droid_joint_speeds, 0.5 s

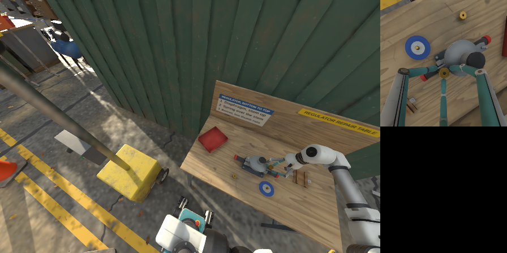R joints 122 63 -118 82 -66 84 166, 571 -346 117, 1 21 -98, 87 48 11, 38, tips 0 -25 199, 22 13 200, -22 12 199. Torso joints 291. Base. Camera 117 20 945, 52 25 -82, 42 -91 -1

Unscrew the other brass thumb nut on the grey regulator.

[0.01, 0.00, -0.01, 0.01, -0.01, 0.00, -0.01, 0.84, 0.000, 0.008, 0.000, -0.009, -0.006, 0.000, 0.007, -0.004, 0.000, 0.000, 0.000, 0.000, 0.000]
